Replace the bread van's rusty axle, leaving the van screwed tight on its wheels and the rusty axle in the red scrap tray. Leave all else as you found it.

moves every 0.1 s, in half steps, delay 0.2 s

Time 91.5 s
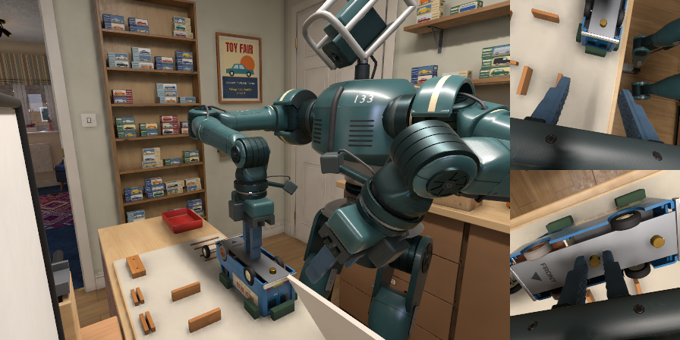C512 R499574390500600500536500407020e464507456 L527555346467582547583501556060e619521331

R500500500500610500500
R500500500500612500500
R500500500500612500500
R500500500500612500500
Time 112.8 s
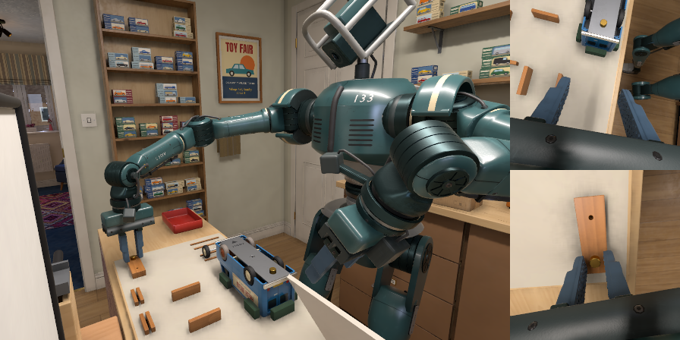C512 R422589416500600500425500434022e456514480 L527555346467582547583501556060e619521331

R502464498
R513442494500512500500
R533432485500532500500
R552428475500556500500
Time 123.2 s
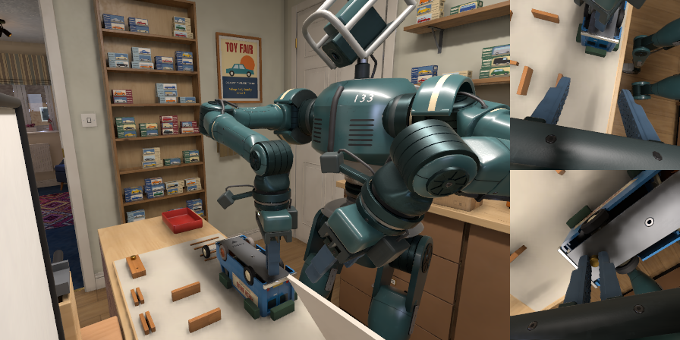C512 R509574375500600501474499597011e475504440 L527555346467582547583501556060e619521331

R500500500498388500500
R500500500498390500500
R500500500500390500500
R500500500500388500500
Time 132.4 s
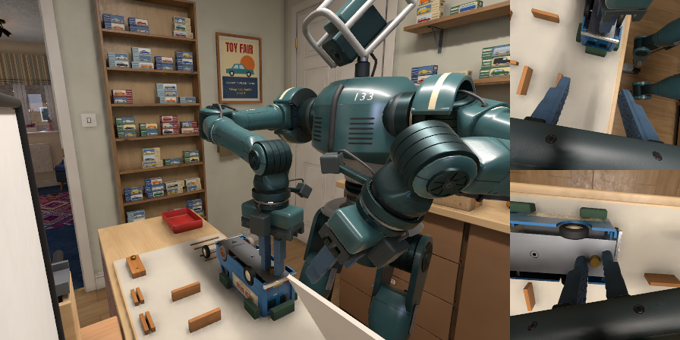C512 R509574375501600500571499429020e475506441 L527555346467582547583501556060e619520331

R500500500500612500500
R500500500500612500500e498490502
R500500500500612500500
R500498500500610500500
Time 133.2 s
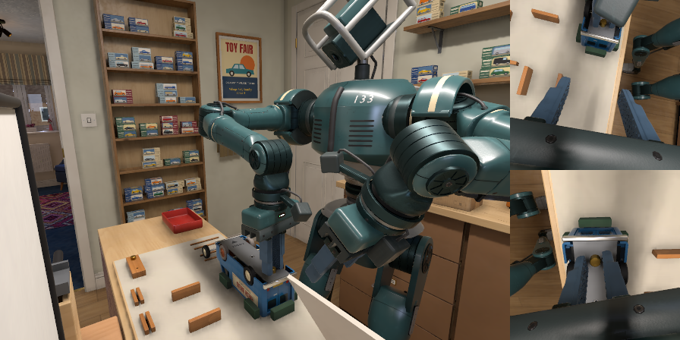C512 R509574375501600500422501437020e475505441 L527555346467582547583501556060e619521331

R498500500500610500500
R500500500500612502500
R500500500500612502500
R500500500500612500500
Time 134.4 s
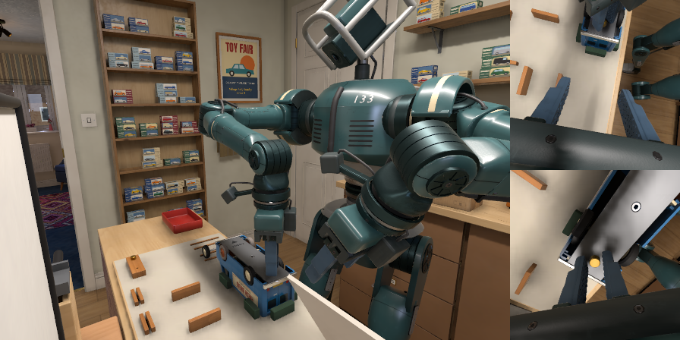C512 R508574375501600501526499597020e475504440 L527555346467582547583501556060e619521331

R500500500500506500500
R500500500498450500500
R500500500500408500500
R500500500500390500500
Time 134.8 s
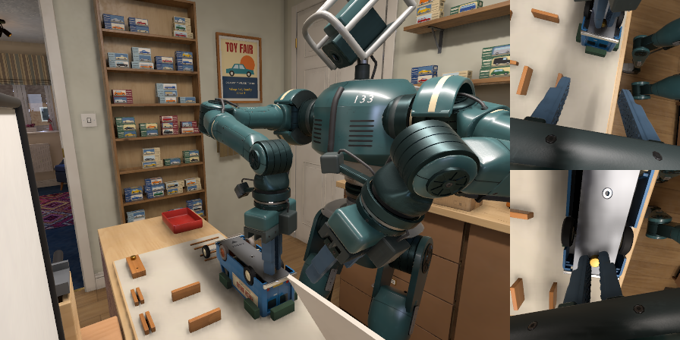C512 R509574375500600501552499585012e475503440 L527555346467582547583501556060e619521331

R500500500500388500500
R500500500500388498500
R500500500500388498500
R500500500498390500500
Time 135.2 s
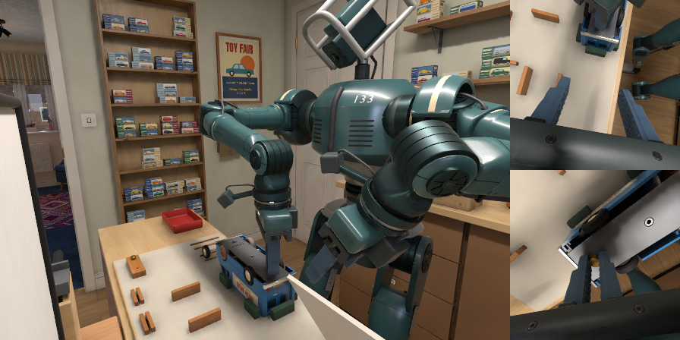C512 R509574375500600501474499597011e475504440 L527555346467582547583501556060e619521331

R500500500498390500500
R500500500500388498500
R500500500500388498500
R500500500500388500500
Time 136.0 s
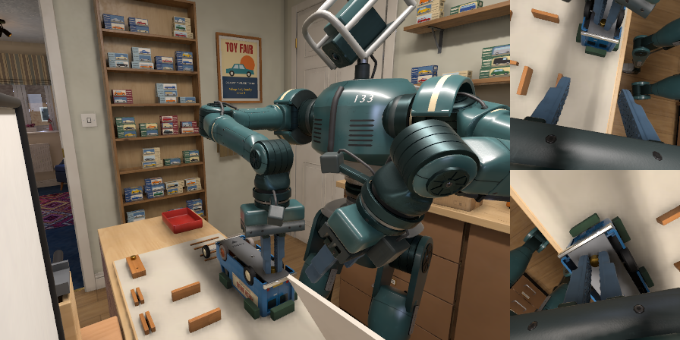C512 R509574374500600500407500464011e475505440 L527555346467582547583501556060e619521331

R500500500500390500500
R500500500500390498500
R500500500500388498500
R500500500498388500500
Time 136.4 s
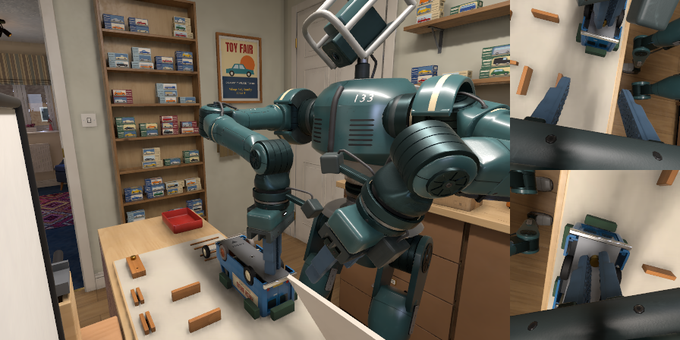C512 R509574374500600500464500407011e475505441 L527555346467582547583501556060e619521331

R500500500498388500500
R500500500500388500500
R500500500500388500500
R500500500500388498500
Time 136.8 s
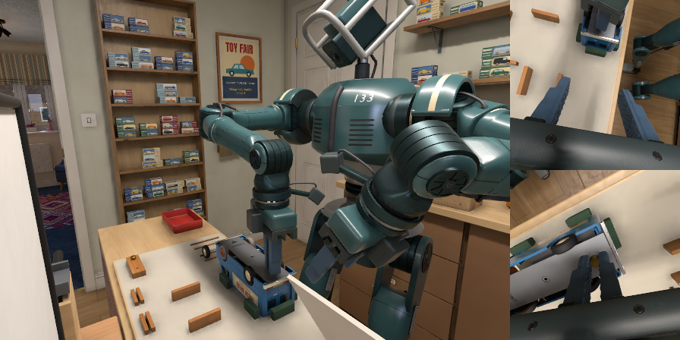C512 R509574375500600500545500411011e475506441 L527555346467582547583501556060e619521331

R500500500500388498500
R500500500500388500500
R500500500498396500500
R500500500500436500500
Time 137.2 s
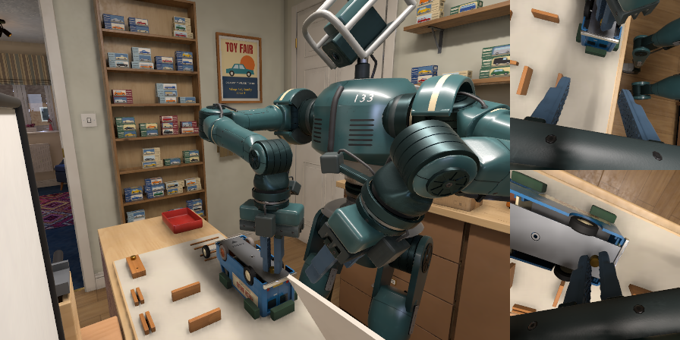C512 R509574375501600501597500474011e475507441 L527555346467582547583501556060e619521331

R500500500500478500500
hold
hold
R500500500500506500510
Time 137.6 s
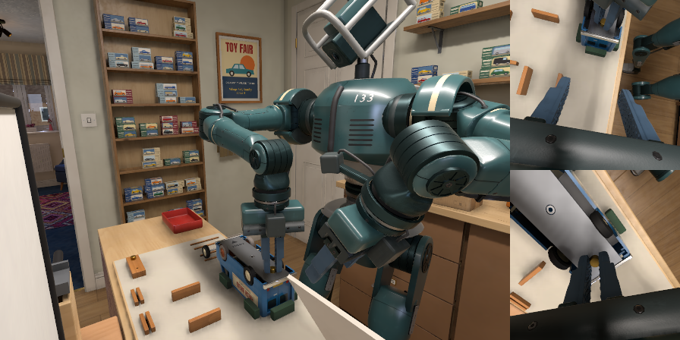C512 R509574375500600501599499513011e475507441 L527555346467582547583501556060e619521331

R500500500500518500509
R500500500500554500500
R500500500500592500500
R500500500500608500500
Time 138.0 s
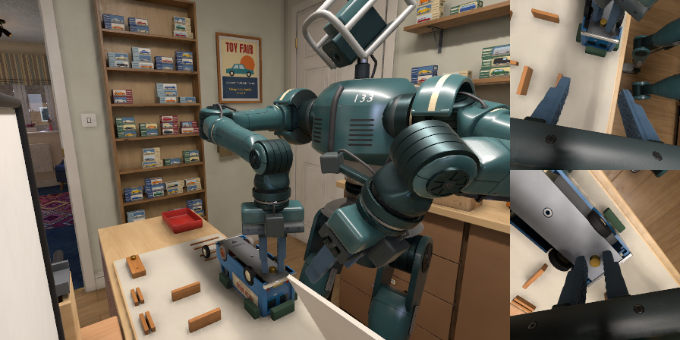C512 R509574375500600501600500502020e475507441 L527555346467582547583501556060e619521331

R500500500500610500500
R500500500500612500500e500490498
R500500500500612500500
R500500500502612500500
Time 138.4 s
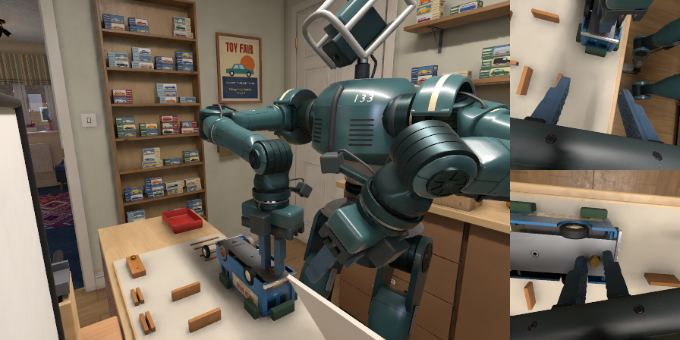C512 R509574375501600500571500430020e475507441 L527555346467582547583501556060e619521331

R500500500502612500500
R500500500500612500500
R500500500500610502500
R500500500500610502500
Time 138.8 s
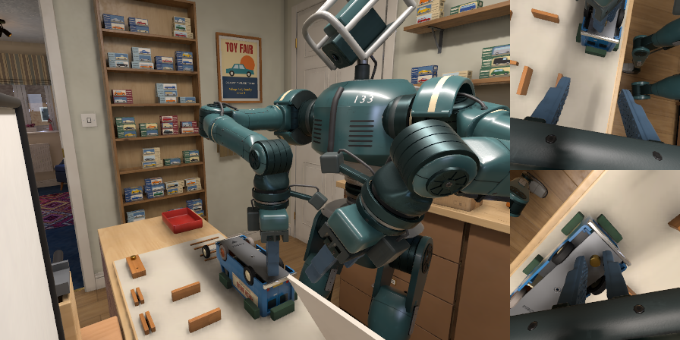C512 R509574375501600501495501400020e475505441 L527555346467582547583501556060e619521331

R500500500500612500500
R500500500500612500500
R500500500500612500500
R500500500500612500500
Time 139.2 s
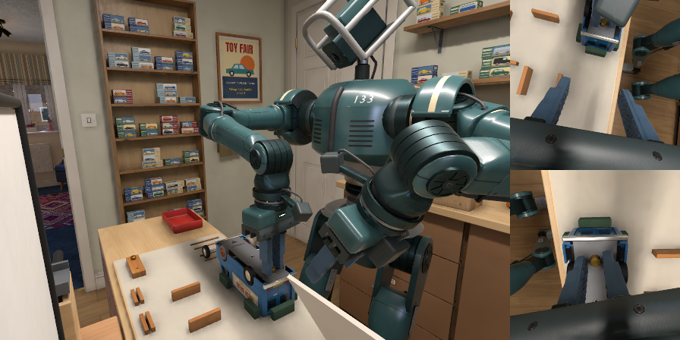C512 R509574375500600500422500437020e475505441 L527555346467582547583501556060e619521331

R500500500502612500500
R500500500502610500500
R500500500500610502500
R500500500500612502500
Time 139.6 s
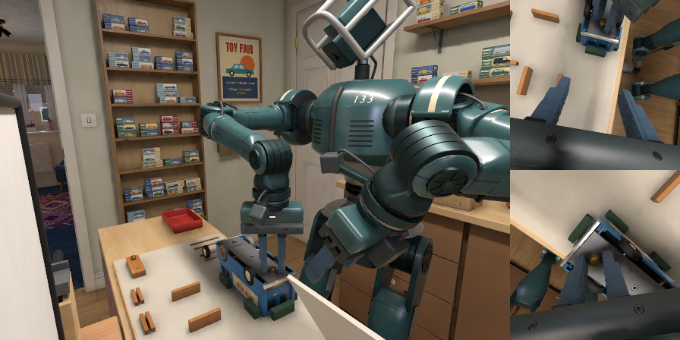C512 R509574375501600501401501516020e475505441 L527555346467582547583501556060e619521331

R500500500502612500500
R500500500502612500500
R500500500500610500500
R500500500500610500500
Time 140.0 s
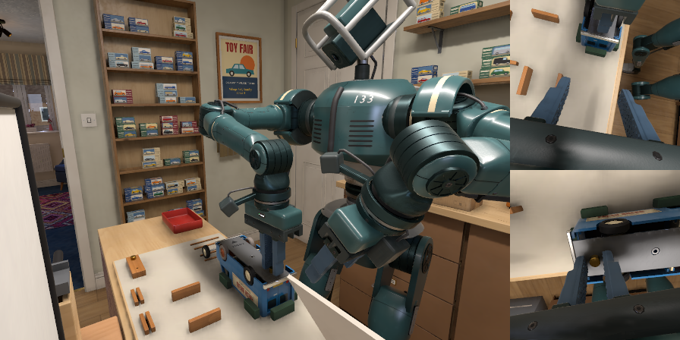C512 R509574375500600501445500584020e475504440 L527555346467582547583501556060e619521331

R500500500502612500500
R500500500502612500500
R500500500500604502480
R500500500500560502500
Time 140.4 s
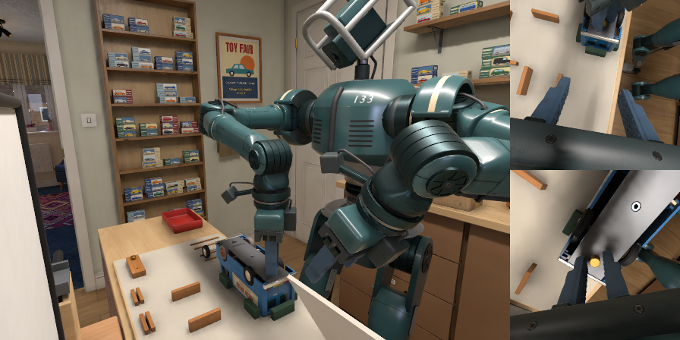C512 R509574375501600501515499599020e475504440 L527555346467582547583501556060e619521331

R500500500500504500500
R500500500500450498500
R500500500500410498500
R500500500500390500500
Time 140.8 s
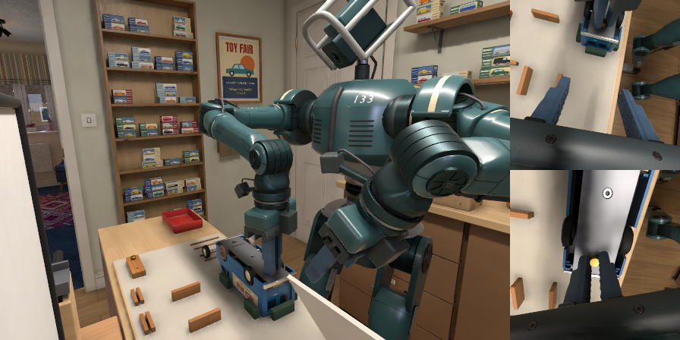C512 R509574375500600501552499586011e475503440 L527555346467582547583501556060e619521331

R500500500500388500500
R500500500500388500500
R500500500500388498500
R500500500500388498500
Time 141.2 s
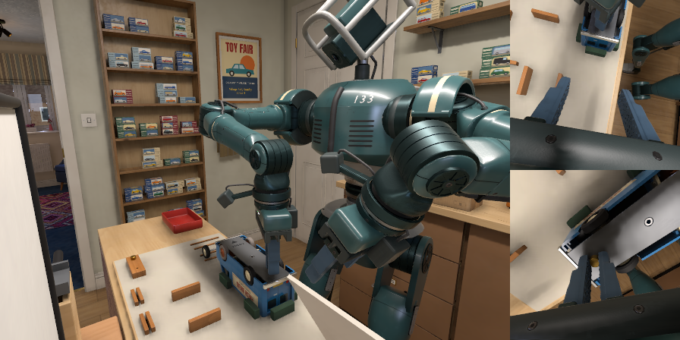C512 R509574375500600501475499597011e475504440 L527555346467582547583501556060e619521331

R500500500498390500500
R500500500498388500500e500496500
R500500500500388500500
R500500500500388500500
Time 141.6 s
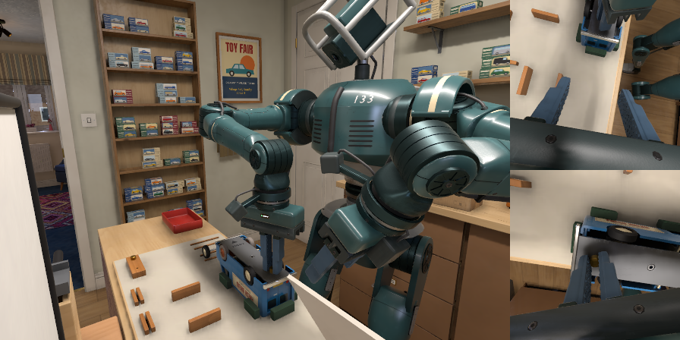C512 R509574374500600500411500546011e475505440 L527555346467582547583501556060e619521331

R500500500500388498500
R500500500500388498500
R500500500500390500500
R500500500498390498500
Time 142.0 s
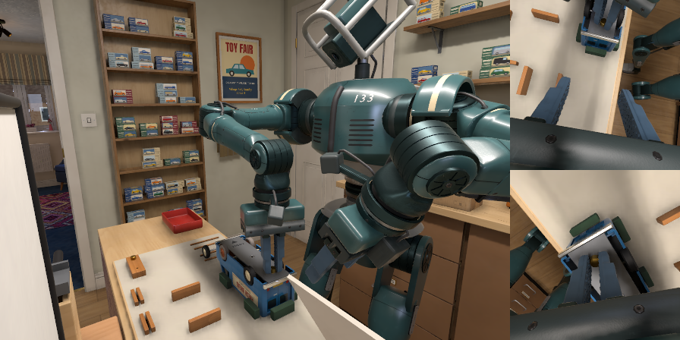C512 R509574374500600501407500464011e475505440 L527555346467582547583501556060e619521331

R500500500500388498500
R500500500500388500500
R500500500500388500500
R500500500500388498500
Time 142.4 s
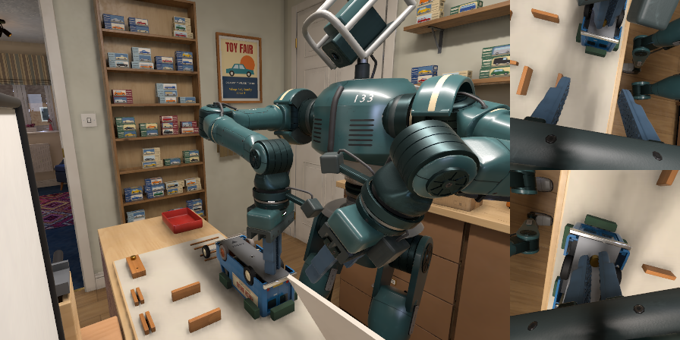C512 R509574375500600500464500407011e475506441 L527555346467582547583501556060e619521331

R498500500500388498500
R498500500500390500500
R500500500500390500500
R500500500500388500500
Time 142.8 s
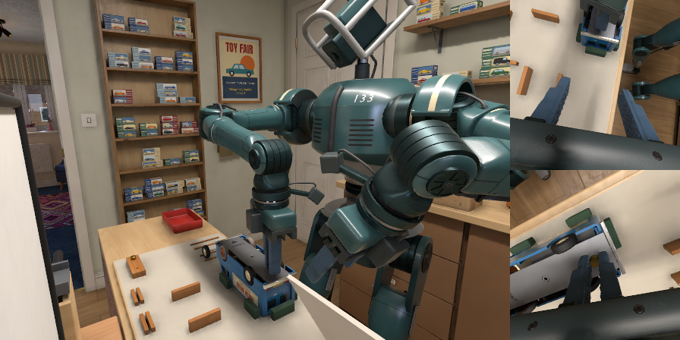C512 R509574375501600500545500411011e475506441 L527555346467582547583501556060e619521331

R500500500498388500500
R500500500498388498500
R500498500500396498500
R500492500500434500500
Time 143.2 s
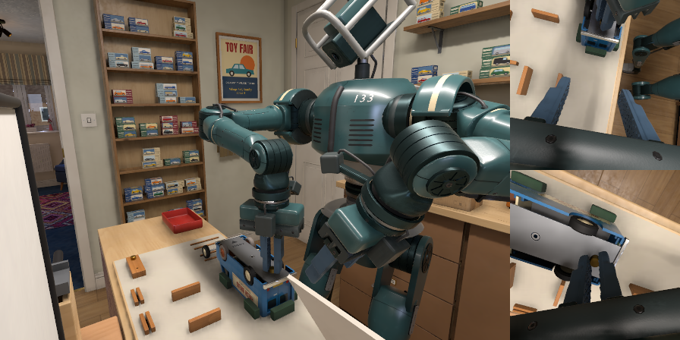C512 R509574375501600500596499474011e475507441 L527555346467582547583501556060e619521331

R500484500
R500480500
R500482500500500500500
R500490500
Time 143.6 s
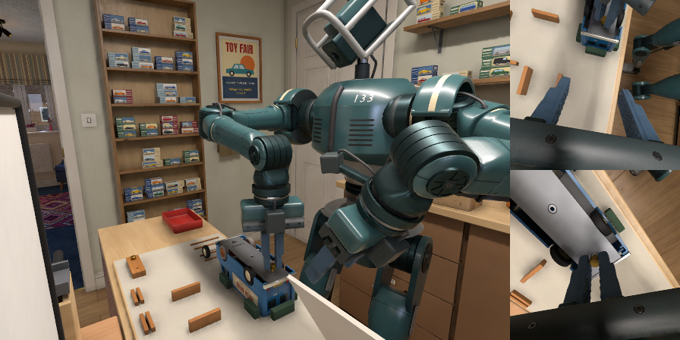C512 R509572375501600500599499513011e475506441 L527555346467582547583501556060e619521331

R500496500
hold
hold
R483488508500512500500
R461480515500528500500
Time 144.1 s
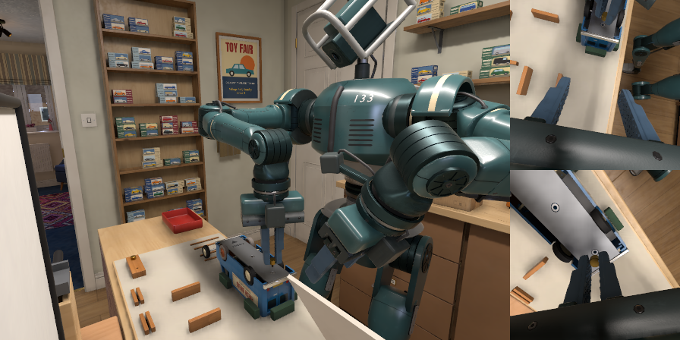C512 R509570374501600500599499513011e474505441 L527555346467582547583501556060e619521331

R429488528500542500500
R401504538500550500500e457492560
R386510544500556500500
R382512547502556500500
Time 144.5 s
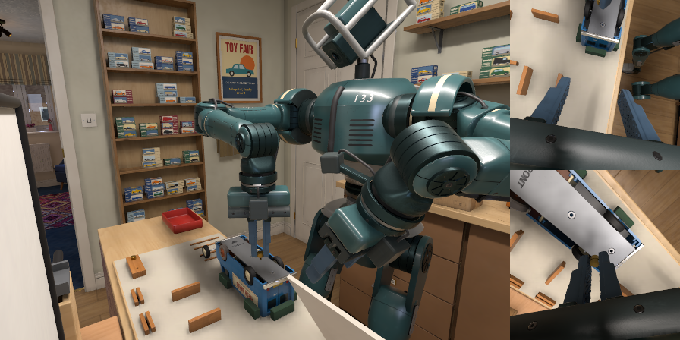C512 R500567378501600500600499494011e470503446 L528555346467582547583501556060e619521331

R382514547502556502500
R382512545500556502500
R384512546500556500500
R382512545500556500500
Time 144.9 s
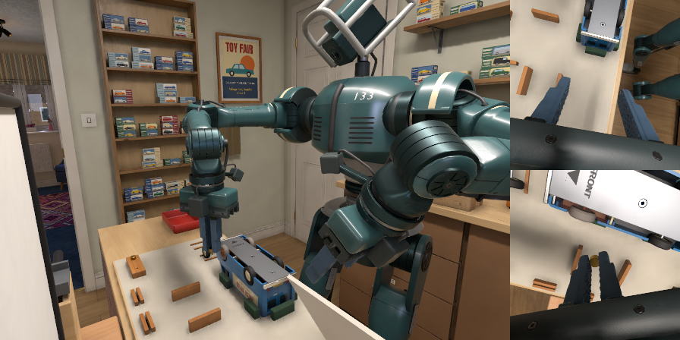C512 R475570387501600500589500454011e462503461 L527555346467582547583501556060e619520331

R386514544500556500500
R391520542500556502500
R406532537500554502500
R425542529502552500500
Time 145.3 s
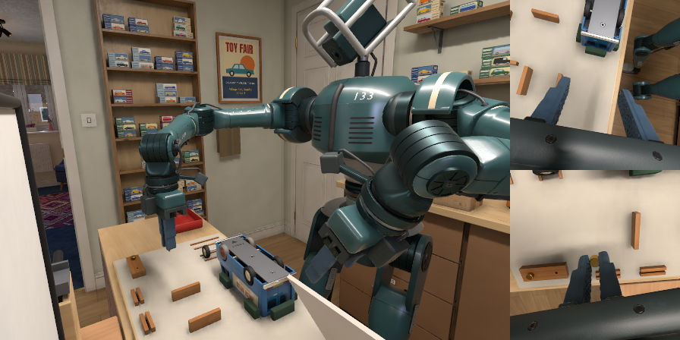C512 R449572397501600500561499421011e458505471 L527555346467582547583501556060e619520331

R444542522500544500500
R459536514500534502500
R476520509500518502500
R493506503500506500500
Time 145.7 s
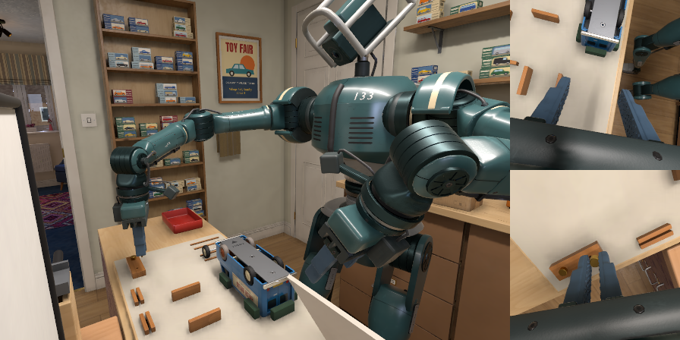C512 R432580404501600500527500404011e457510473 L527555346467582547583501556060e619520331

R500500500
hold
hold
R500504498
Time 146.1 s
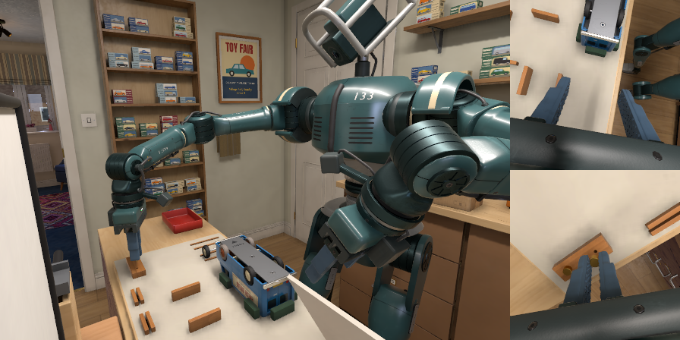C512 R429583405501600500519500402011e458511473 L527555346467582547583501556060e619520331

R500508498
R500510500500500502500
R500510500
R500510500
R500510500
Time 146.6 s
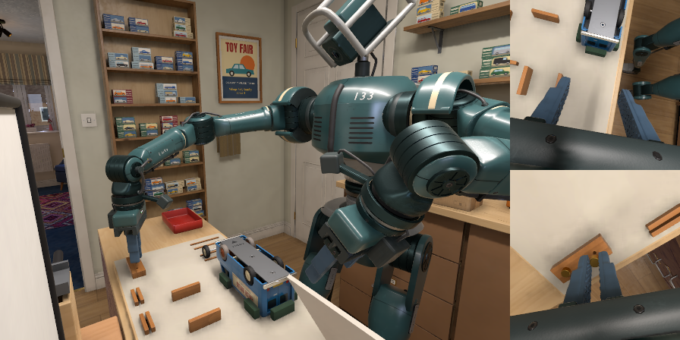C512 R429584405500600500519500402011e458512472 L527555346467582547583501556060e619520331

R500510500
R500510500
R500510500
R500510500
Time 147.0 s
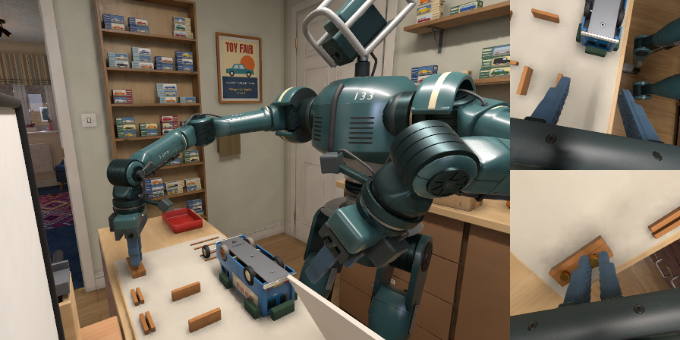C512 R429587405500600500519500402011e458513472 L527555346467582547583501556060e619520331

R500510500
R500508500
R500504500
hold
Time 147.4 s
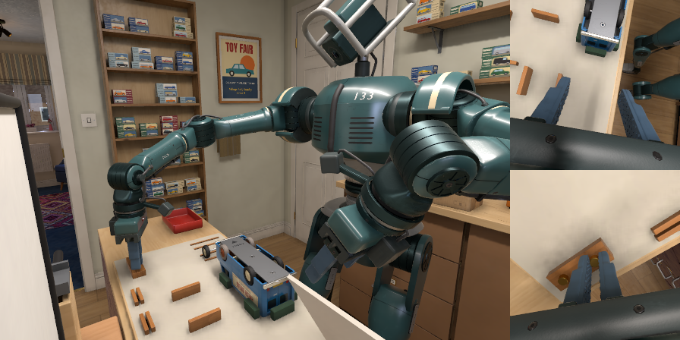C512 R429589405500600500519500402011e458514472 L527555346467582547583501556060e619520331

hold
R500502500500500500513
hold
hold
hold
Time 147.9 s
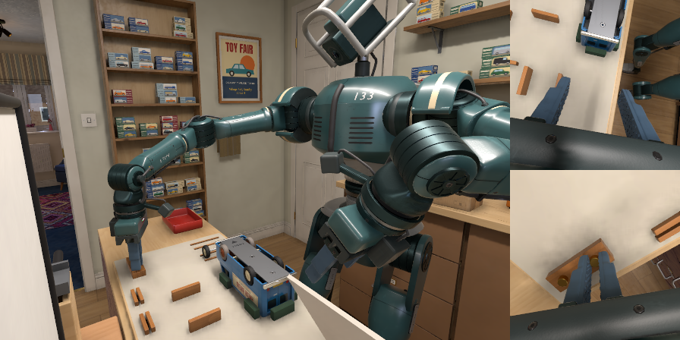C512 R429589405500600500519500402014e458514472 L527555346467582547583501556060e619520331

R500486500500500500526
R500464500
R512448504497508495540 L493500509496500499500
R535446507494522487540 L482504528491500495500
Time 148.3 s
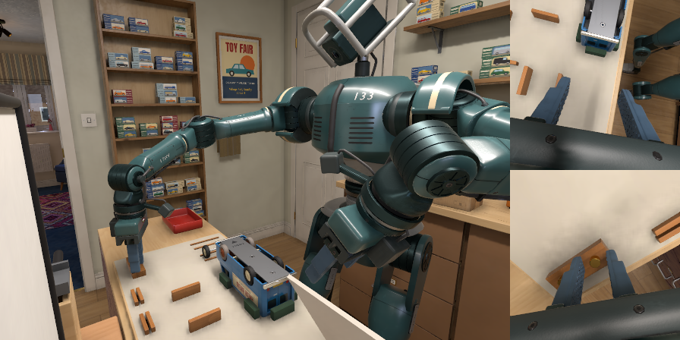C512 R429588405500600500519500402033e458514472 L527555346467582547583501556060e619520331

R555452512493536481540 L469506548483500489500
R570464516492548475532 L458508563476500484500
R578472518490552472500 L453510572474500482500
R581474516488554470500 L450508576472500482500
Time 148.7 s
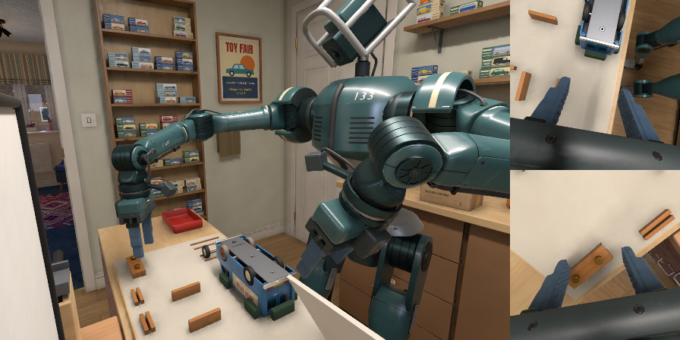C512 R434579406505600496508496400065e456509479 L525555350470585543583501556060e614520330

R581472516488556470500 L451508574472500484500
R581474516488556470500 L451508574472500484500
R579476516488554470500 L451510572474500484500
R576478517488552472500e509498574 L453512570476500484500
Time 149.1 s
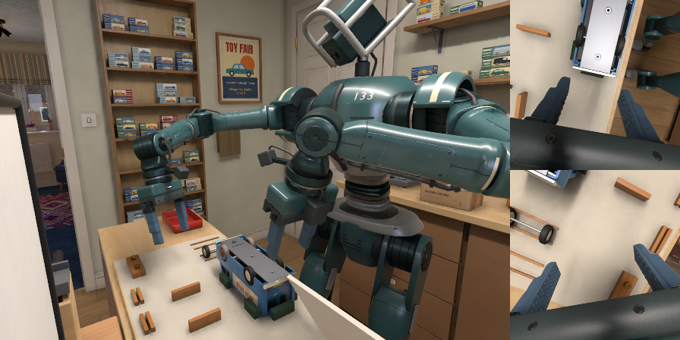C512 R451572409522596483468491406092e455509494 L514557365482595525583501555060e592520331

R570486520490546474500e512496570 L460516563480500487500
R561498523491538478500 L466520554485500492500
R553508524492530483500 L471524542491500495500
R545512523494524487500 L477524535493500495500
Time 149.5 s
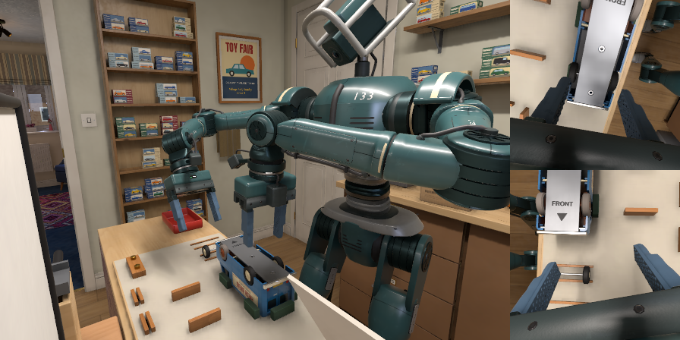C512 R469567414531587462429495430092e457509509 L503560382495600505583501555060e568517340

R532510517497516492500 L484518524
R515506508499506496500 L494510511
hold
hold
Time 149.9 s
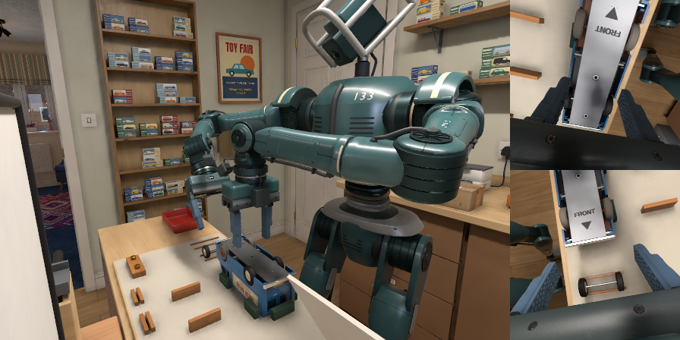C512 R479569419531582453417500445092e459511519 L498565390499600499583501555060e559518347

R498500500
hold
hold
R498500500
hold
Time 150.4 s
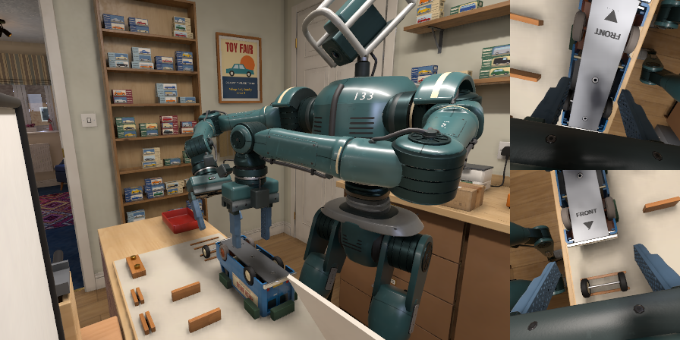C512 R479569419532582452417500445092e460511519 L498566390499600500583501555060e559518347

hold
hold
R507516491500500498496
R516530484500502498494
R517534480
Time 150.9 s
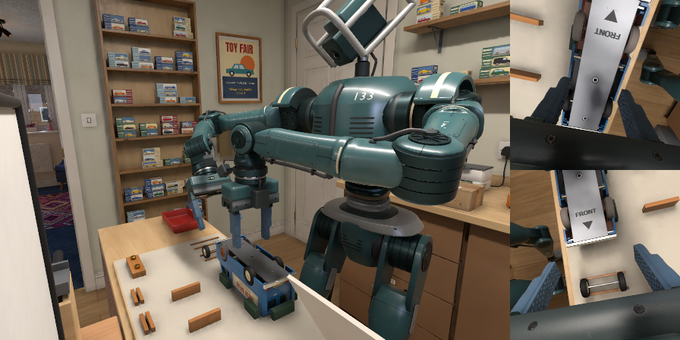C512 R479569419532582452417500445092e460511519 L498566390499600500583501555060e559518347

R515530482
R512526486
R508520489500500500460 L500502500
R503510492500500500460 L500512500
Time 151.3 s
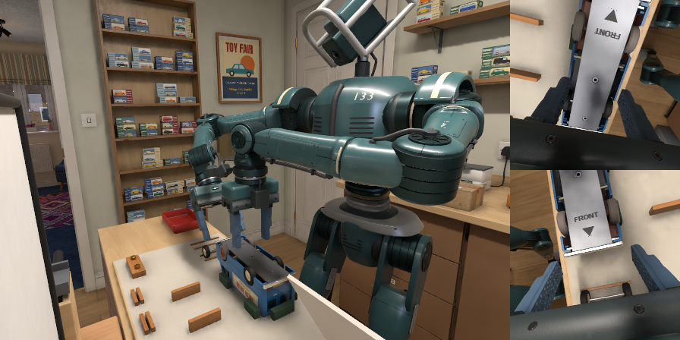C512 R482575415532582452416501445086e458514515 L498566390499600500583501555060e559518347

R500504498500500500460 L500524502
R500500500500500502490 L500530502500502498500
R500496500502500502490 L498528500
R500494500504500503490 L498516500
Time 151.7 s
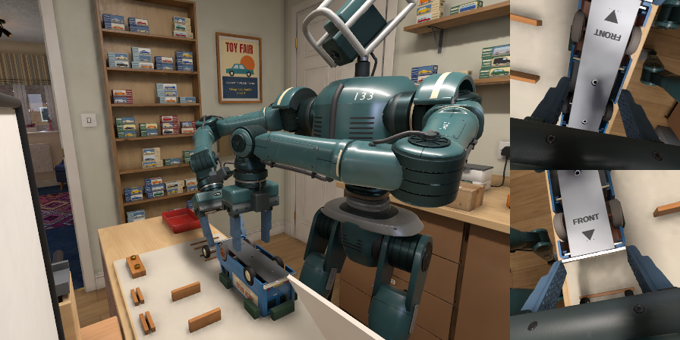C512 R483578414532582452416501445076e458515513 L498568390499600500583501555060e559520347

R500492500504500503500
hold
hold
hold
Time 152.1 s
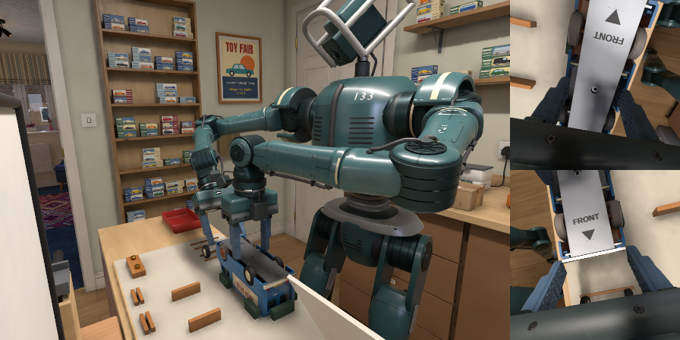C512 R483577414531583454416501445076e458514512 L498572390499600500584501554060e559521347

L500504500
L502508500500498500500
L502510498
L500508498
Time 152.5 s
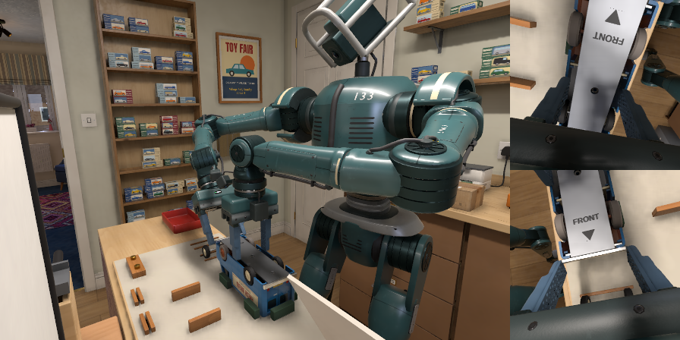C512 R483577414530584454416501445076e458514512 L498572390499600500584501555060e559521347

L500508500
L500508502
R500500500 L500500500500500500460
L500500500500500500460
